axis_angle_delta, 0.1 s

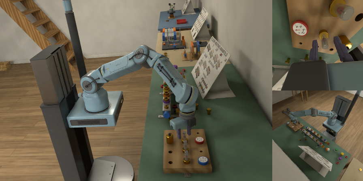R 585 -386 894, 0 1 -100, -87 -49 -1, 40. Base. Camera 538 -1337 1591, -15 89 -44, 99 11 -11

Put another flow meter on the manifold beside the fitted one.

position: -0.1 0.0 -2.2; rotation: -0.42 0.31 -0.85 0.1
